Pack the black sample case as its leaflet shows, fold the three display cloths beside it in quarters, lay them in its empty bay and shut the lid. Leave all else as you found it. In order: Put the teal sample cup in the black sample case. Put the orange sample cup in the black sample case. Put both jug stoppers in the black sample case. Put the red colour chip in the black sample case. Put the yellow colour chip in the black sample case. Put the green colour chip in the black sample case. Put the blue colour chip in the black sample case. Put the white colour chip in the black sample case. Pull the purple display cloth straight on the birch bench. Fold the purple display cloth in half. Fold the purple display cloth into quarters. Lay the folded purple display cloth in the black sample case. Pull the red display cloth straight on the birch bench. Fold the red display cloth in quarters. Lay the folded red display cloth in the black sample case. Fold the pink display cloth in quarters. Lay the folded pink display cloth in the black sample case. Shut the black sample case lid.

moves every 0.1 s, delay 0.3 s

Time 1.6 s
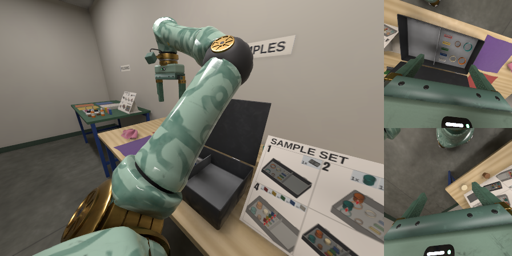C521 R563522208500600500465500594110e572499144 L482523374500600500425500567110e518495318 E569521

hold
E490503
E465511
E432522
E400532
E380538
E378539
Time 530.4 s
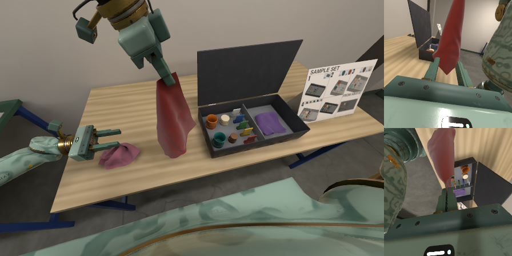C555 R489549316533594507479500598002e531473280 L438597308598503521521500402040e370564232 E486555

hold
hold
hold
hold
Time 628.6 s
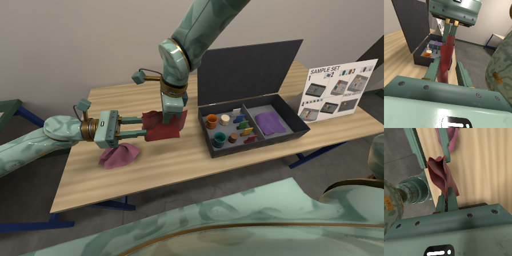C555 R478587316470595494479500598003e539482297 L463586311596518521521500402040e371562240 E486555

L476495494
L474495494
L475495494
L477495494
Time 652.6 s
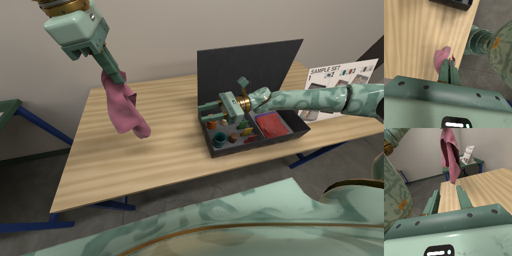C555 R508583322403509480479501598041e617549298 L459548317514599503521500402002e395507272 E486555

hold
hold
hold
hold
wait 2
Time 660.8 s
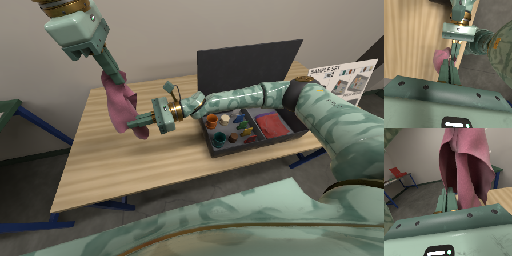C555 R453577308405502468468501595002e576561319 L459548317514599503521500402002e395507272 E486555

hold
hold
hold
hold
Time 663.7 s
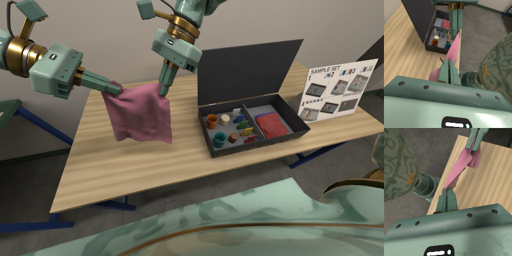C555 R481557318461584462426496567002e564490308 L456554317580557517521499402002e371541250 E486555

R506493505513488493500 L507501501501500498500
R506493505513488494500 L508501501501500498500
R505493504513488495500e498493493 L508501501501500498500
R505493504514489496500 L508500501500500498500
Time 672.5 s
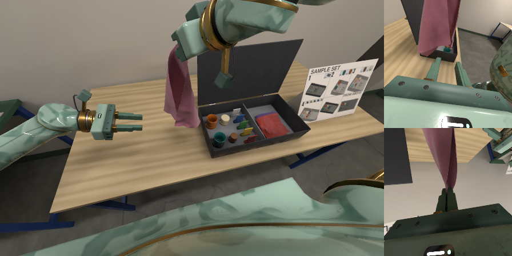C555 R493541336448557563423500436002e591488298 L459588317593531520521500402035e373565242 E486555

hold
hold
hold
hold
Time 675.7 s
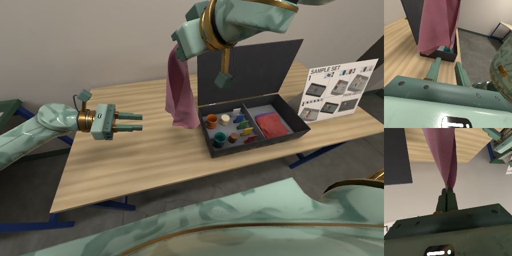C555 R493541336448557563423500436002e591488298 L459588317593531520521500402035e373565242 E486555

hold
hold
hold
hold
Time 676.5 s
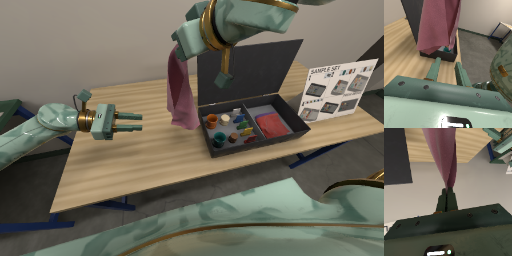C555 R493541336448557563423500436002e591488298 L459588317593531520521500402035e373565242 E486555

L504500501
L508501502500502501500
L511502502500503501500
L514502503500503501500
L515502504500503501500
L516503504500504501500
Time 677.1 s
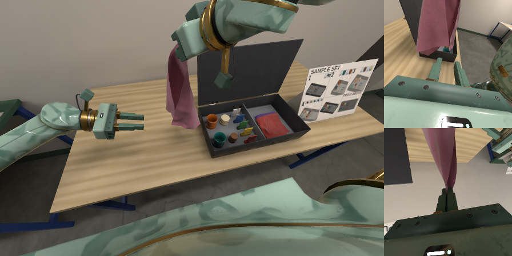C555 R493541336448557563423500436002e591488298 L461589318593532517518500402030e375566246 E486555

L516503503500504502500
L516503504500504502500
L516503504500504501500
L515503503500504501500
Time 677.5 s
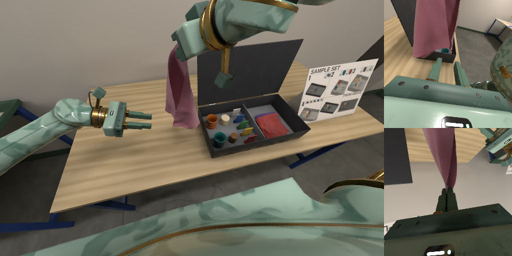C555 R493541336448557563423500436002e591488298 L468590319594533512513500401030e378567252 E486555

L512502502501503501500
L509501502501502501500
L505500501
L502500500
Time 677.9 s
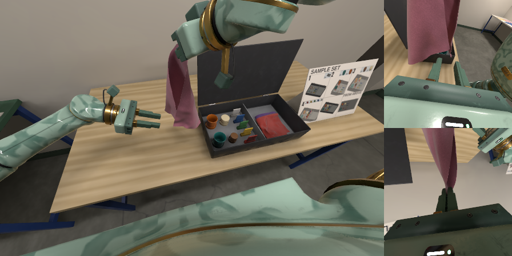C555 R493541336448557563423500436002e591488297 L474591321593535506507500400030e382568258 E486555

hold
hold
hold
hold
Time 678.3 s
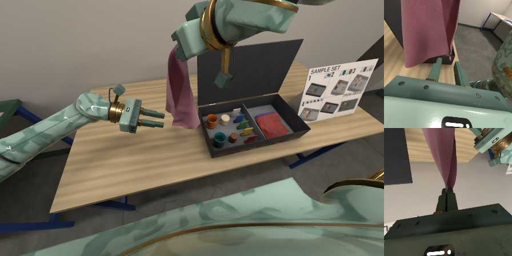C555 R493541336448557563423500436002e591488298 L476592321593536505506501400030e383569259 E486555

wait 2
L502500500
L503500500
L505501500
L508501499
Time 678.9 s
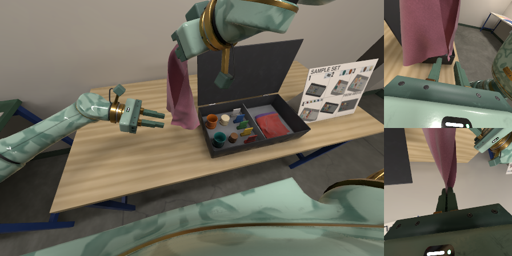C555 R493541336448557563423500436002e591488298 L476592321593536505506501400030e383569259 E486555

L510502499
L511502500499500500500
L511502500
L511502500
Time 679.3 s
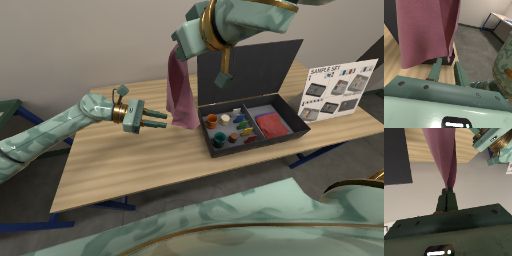C555 R493541336448557563423500436002e591488298 L480593321593536505506500400030e385569260 E486555

L511503499
L511503500
L510502500
L509502500
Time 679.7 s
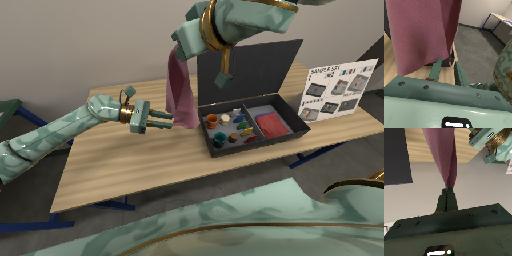C555 R493541336448557563423500436002e591488298 L484594322593536505505500400030e387571262 E486555

L506501499
L504500499
hold
hold
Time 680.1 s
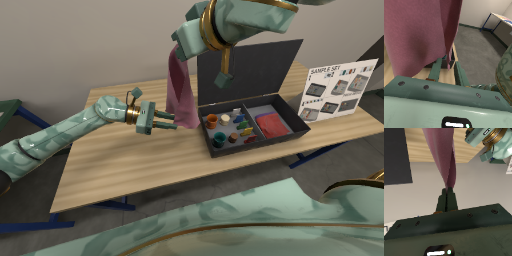C555 R493541336448557563423500436002e591488297 L488595322593536505506500400030e389572264 E486555

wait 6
L500500500500500500470
hold
hold
hold
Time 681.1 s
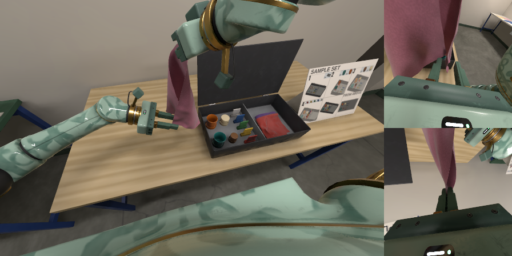C555 R493541336448557563423500436002e591488298 L488595322593536505506500400026e389572264 E486555

hold
hold
hold
hold
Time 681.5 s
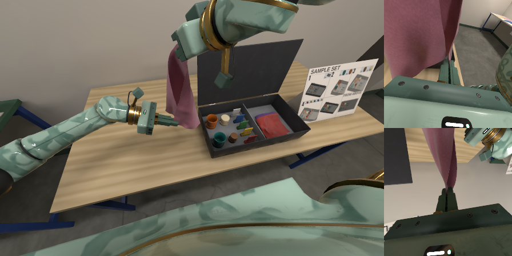C555 R493541336448557563423500436002e591488298 L488595322593536505506500400002e389572264 E486555

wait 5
L499499499500500501500
R500500499499502500500
R501501499498504500500 L497499498500500501500
R501501499498505499500 L496499498500500502500
R501501499497507499500 L494498498500499503500
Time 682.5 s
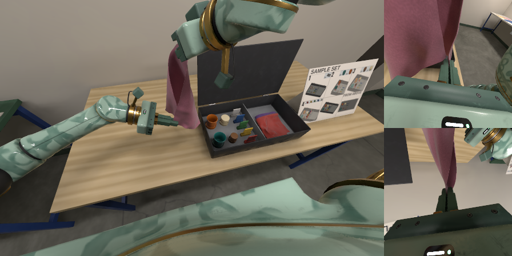C555 R493541336448558563422500437002e590487298 L488595321593536505506500400002e389571264 E486555

R501502498496509499500 L493497497500499504500
R502503497495510498500 L491497496500499505500e492486499
R502503497494512498500 L490497496499499505500
R502503497493514498500 L489496497499499505500
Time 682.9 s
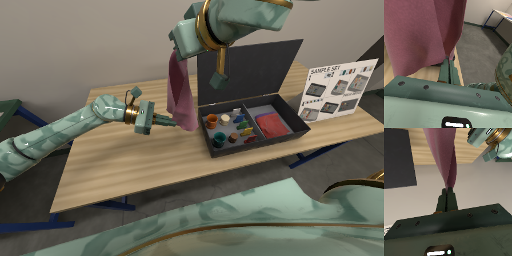C555 R494542335456561565416498445002e586485297 L486594321591540506507500400002e387569263 E486555

R502504497493515498500 L489496496500499506500
R502504497493515498500 L488496496500499506500
R503504496493515498500 L488496496499499506500
R503505496493515498500 L488496495499499506500
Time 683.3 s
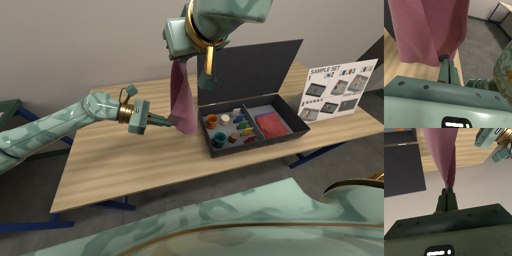C555 R495544334471569566407496463002e578481297 L481593319588547507508500400002e383563262 E486555

R502505496493515498500 L489496495500499506500
R502504496493515498500 L488496496500499506500
R502504496493515498500 L488495496499499507500
R503505495493514499500 L488495495499499507500
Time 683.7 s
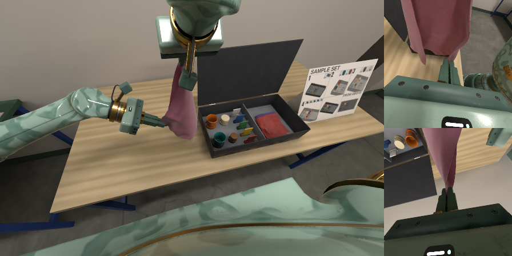C555 R496546333487577563401496485002e570479296 L476591317583555508510500401002e380558260 E486555

R503505495493514499500 L489495495499499507500
R504506495493515500500 L489495495499499508500
R504507495493515501500 L488494496499498508500
R504507494493515502500 L489493496498499508500
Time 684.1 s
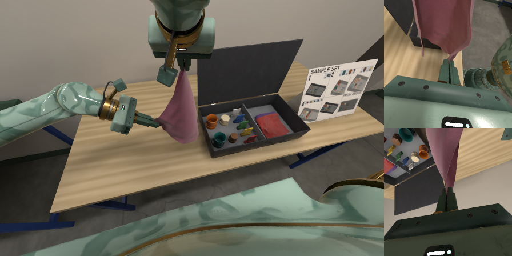C555 R497548331502583555400497507002e563478297 L471590316577563509512500401002e377553259 E486555

R504507494493515502500 L489492495498499509500
R504508494494515503500 L489492495499499510500
R504509494494514504500 L489492494499499510500
R504509494493514504500 L489491494498499510500
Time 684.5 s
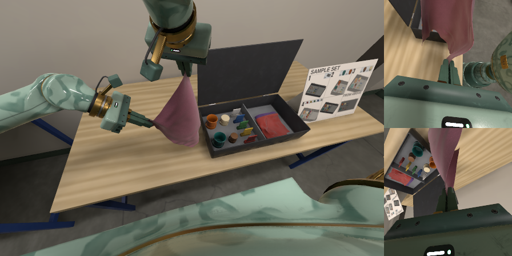C555 R498551329511589544405497530002e560480299 L466587314568573509514500401002e376546258 E486555

R504509494493515504500 L489491495498499510500
R504509494494515504500 L489491495498499510500
R505509493494515504500 L489491494498498510500
R504508493494515504500e503505505 L489491494498498510500
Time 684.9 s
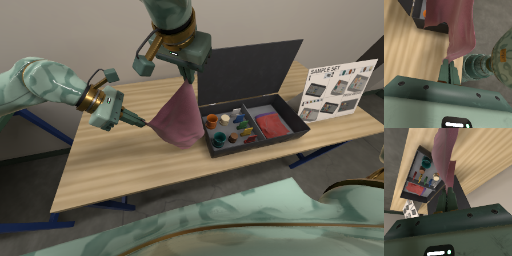C555 R500555326515593532414496550002e560483302 L461583312557582509516500401002e375540258 E486555

R504508493494515504500 L489492494498499511500
R504509493494515504500 L490492494498499511500
R504510494494515504500 L491492495498499511500
R504509494495515505500 L492491495498499511500
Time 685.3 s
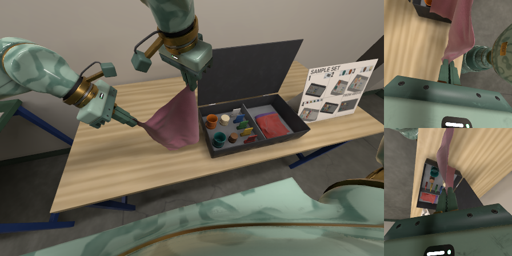C555 R502559323515597521428497569002e562485304 L456580310543590508518500402002e376533259 E486555

R503509493495515505500 L492491495498499511500
R503509493496515505500 L493491495498499512500
R504510493497514505500 L494491495498500512500
R504510494497514506500 L495492495497500511500e512478508
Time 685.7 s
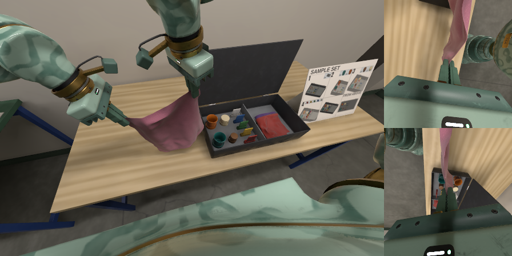C555 R503563321512599509445499584002e565490307 L452576307528596506520500402002e378526261 E486555

R503509494497513506500 L497493495497499510500e511480507
R503508495498512504500 L497494496498499510500e510485507
R502506495498510503500 L497494496499500508500
R502505496499508503500 L498495497499500506500
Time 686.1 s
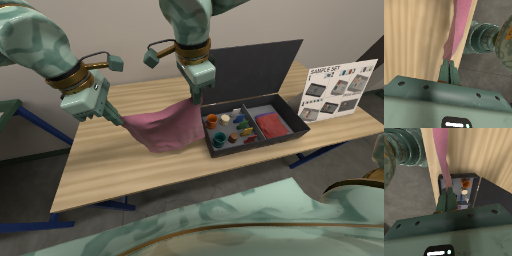C555 R504568318505600503464499593002e571494310 L450573305512599502520500402002e382518264 E486555

R502504497499506503500 L498496498499499505500
R502503498499505502500 L499498498499499504500
L500499498499500503500
R500500499500501500500 L500499499
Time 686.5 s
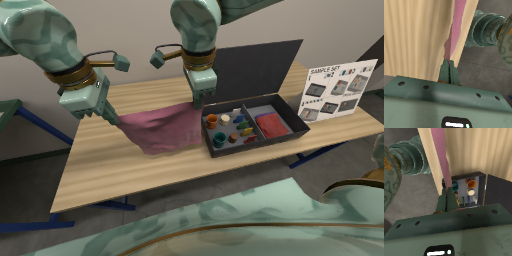C555 R505570317501600500476500597002e574496311 L449571304502600501521501402002e385514266 E486555

hold
hold
hold
hold
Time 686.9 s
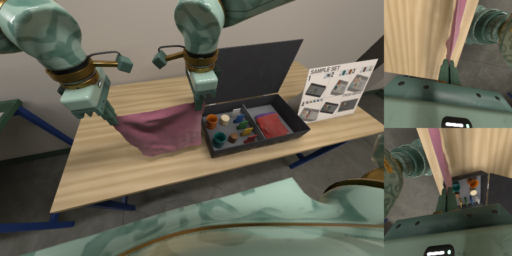C555 R506571316500600500479500598002e575497311 L448571304499600500521500402002e386513267 E486555

hold
hold
hold
hold
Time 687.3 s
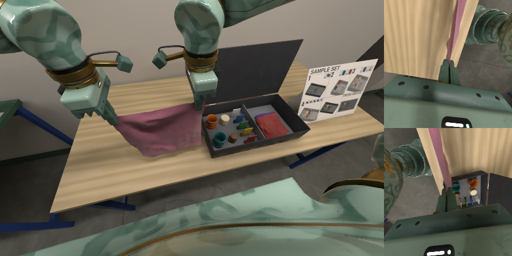C555 R506571316500600500479500598002e575497311 L448571304499600500521500402002e386513267 E486555

hold
hold
hold
R500501498 L500500498
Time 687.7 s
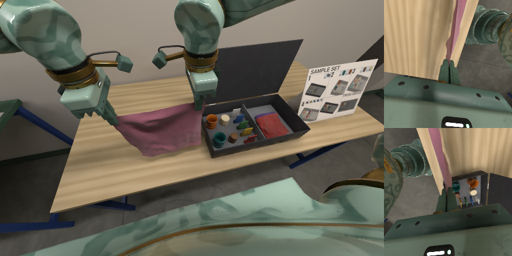C555 R506571316500600500479500598002e575497311 L448571304499600500521500402002e386513267 E486555

R501502496 L500502496
R502504493 L501504493
R502506490 L502506490
R503508488 L502507487500500499500
R504510486 L502508486
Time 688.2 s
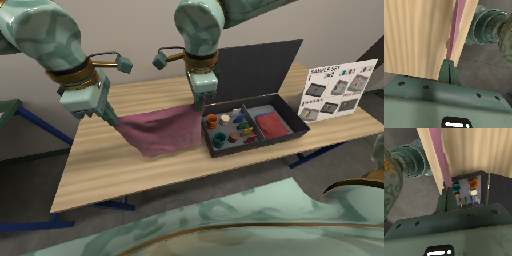C555 R506572315500600500479500598002e575497311 L448571303499600500521500402002e386513266 E486555

R504510485 L502509485
R504510485 L502509485
R503509485 L502508485
R503509486 L502508486
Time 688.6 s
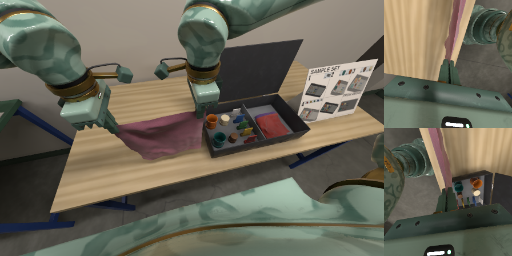C555 R507576310500600500479500598002e576498312 L449575298500600500521500402002e384515265 E486555

R503510487e498499500 L501509487
R503510490e498501501 L501509489
R502508496 L500508495
R500507502 L499507502
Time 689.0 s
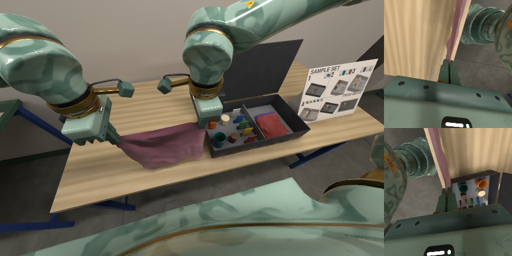C555 R508580304500600500479500598002e575499312 L450579292500600500521500402002e383518264 E486555

R498507509 L498506509
R497506514 L497506514
R497506516 L496506515
R497506515 L496505516
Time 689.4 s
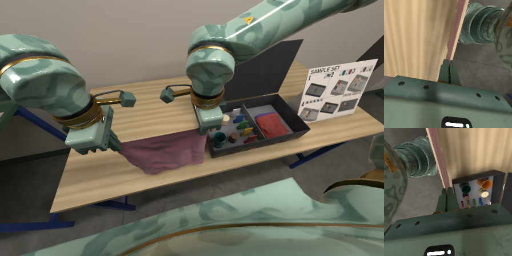C555 R509584304500600500479500598002e574501314 L450582291500600500521500402002e382519265 E486555

R497505515 L497505516
R497505516 L497506516
R497506516 L496506516
R497506516 L496505516
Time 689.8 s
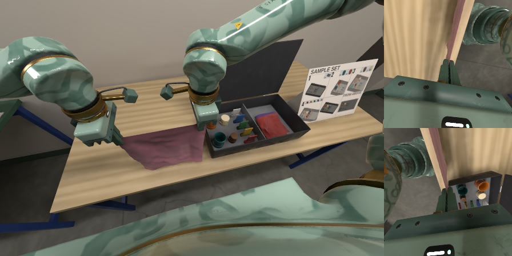C555 R507586310500600500479500598002e573503315 L448585298500600500521500402002e383521267 E486555

R496506516 L496506516
R497506516 L497507515
R497507516 L497508515
R497509516 L496508516
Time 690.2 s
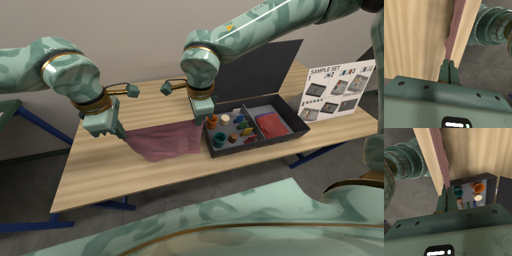C555 R506589317500600500479500598002e571506316 L447587305500600500521500402002e385522269 E486555

R497510516 L496509516
R497510516 L496510516
R497510516 L496511515
R497511515 L497511515
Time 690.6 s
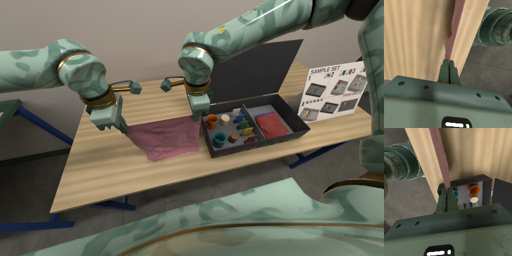C555 R504593324500600499479501598002e569509318 L445591312500600500521500402002e387524271 E486555

R497512515 L497512515
R497512515 L496512515
R497512514 L496512514
R497512514 L497512513
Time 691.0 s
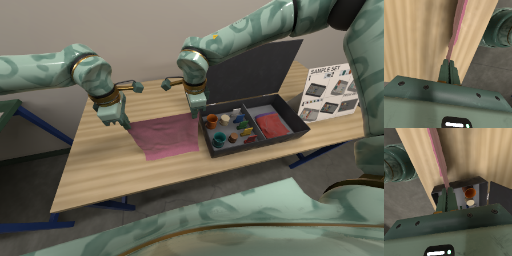C555 R503597331500600499479501598002e567513320 L444596319500600500521499402002e389527274 E486555

R497513514 L497512514
R497513514 L497513514
R497512514 L497513514
R497512514 L497512514
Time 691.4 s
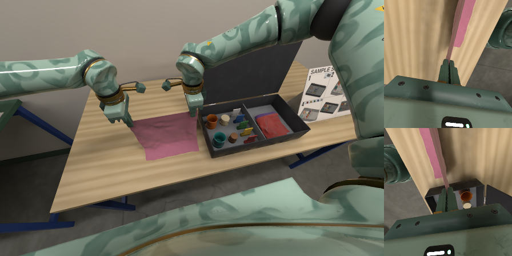C555 R501603338500600499479501598002e564518322 L443602325501600500521499402002e391531277 E486555

R497513514 L497512514
R497512514 L496512514
R497512514 L497513514
R497512514 L497513514
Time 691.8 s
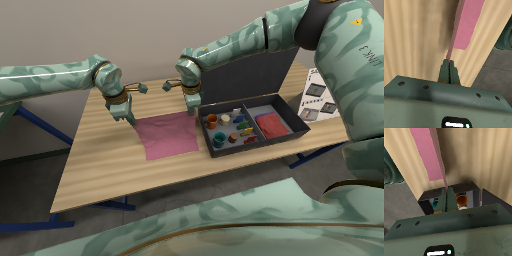C555 R500609344500600499479501598002e560523323 L441608331501600500521499402002e394534280 E486555

R498513514 L497512514
R498512514 L496512514
R497511513 L497511513
R498509510501500500500 L497510510
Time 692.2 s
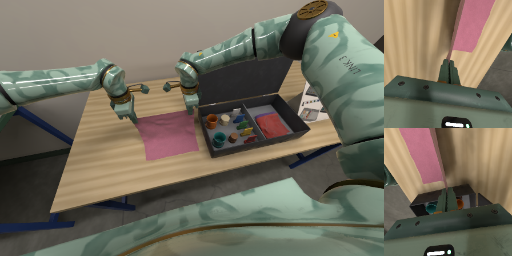C555 R499614351500600499479501598002e557528324 L440613338501600499521499402002e398538282 E486555

R498506507 L498506507
R499504504 L499503504
R500501502 L500501502
hold
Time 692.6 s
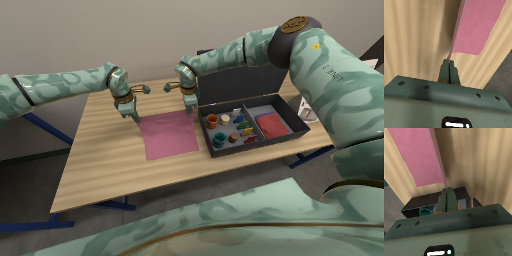C555 R497619356500600500479500598002e553532324 L439618343501600500521499402002e402541284 E486555

hold
hold
hold
R501500498501500500500 L500500498
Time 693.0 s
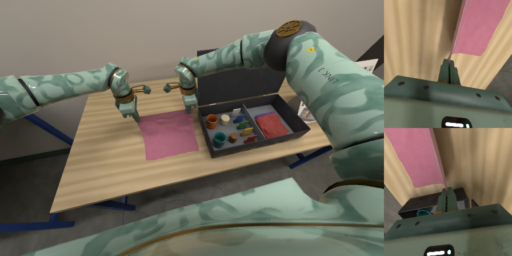C555 R497620357500600500479500598002e553533324 L439619344501600500521500402002e402542285 E486555

R502502496 L501501495502500501500
R503503492503500501500 L502503491503500501500
R504504488504501501500 L503505488504499501500
R505506485504500501500 L504507486504499501500
R505508484505500501500 L505508484505500501500
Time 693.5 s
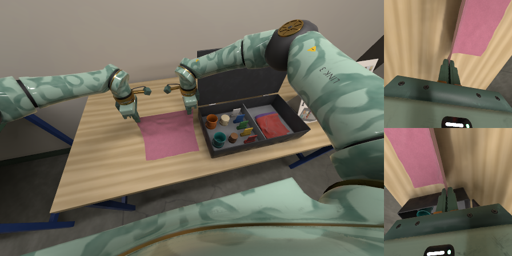C555 R498621355499600502479498598002e555532324 L439619342500600502521502402002e400542283 E486555

R505509484505500501500e506496500 L505509484505500501500
R505510484504500501500e504497500 L504510484504500501500
R504511484504500501500e507502500 L503511484504500501500
R504512485504500501500e507511501 L503512484504500501500
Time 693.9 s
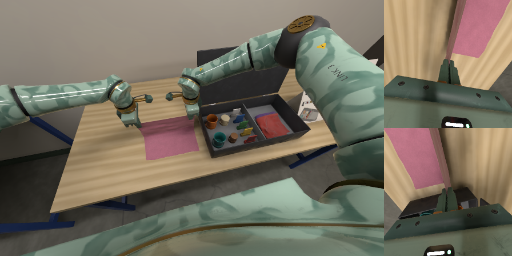C555 R500624349498600510479490597002e558531324 L441623336498600510521510403002e396543280 E486555

R503512485504500501500 L503513485504500501500
R503513485504500501500 L503512485504500501500
R503512487504500501500 L503512486504500501500
R503513487504500500500 L503513487503500501500
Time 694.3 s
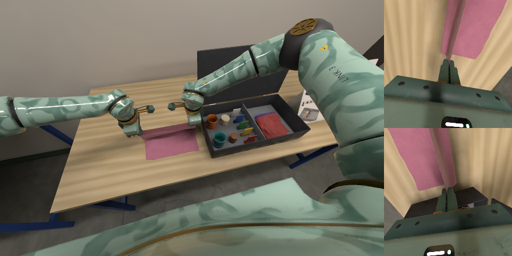C555 R501629342496599515479484597002e561533324 L442628329497599516521516404002e393545278 E486555

R503514488503500500500 L503513488503500501500
R503514489503500501500 L502514489503500501500
R502513489503500501500 L502514489503500500500
R503513489503500501500 L502513489503500500500
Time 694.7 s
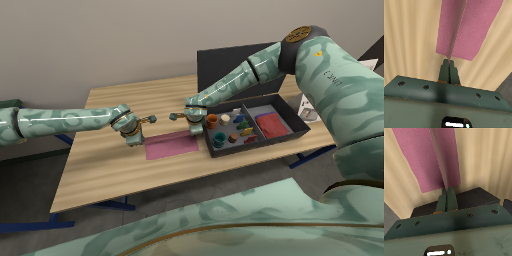C555 R502635337496598521480479596002e560536324 L444634324495598521521521405002e392549276 E486555

R503512489 L502513489
R502511490502500500500 L502512491502500501500
R502511491 L502512492502500501500
R502510491501500500500 L502511492
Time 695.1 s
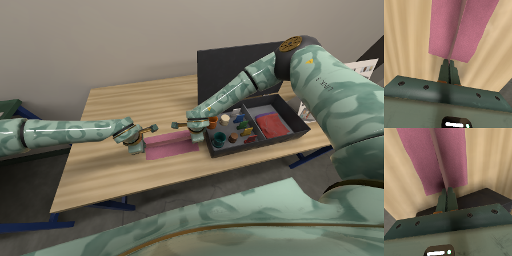C555 R503641332494597525480475595002e560540324 L444640320495597524521525405002e391553275 E486555

R502508492501500500500 L502509493501500500500
R502506494 L501508494501500500500
R501504495501500500500 L501506496
R501503497 L500503497
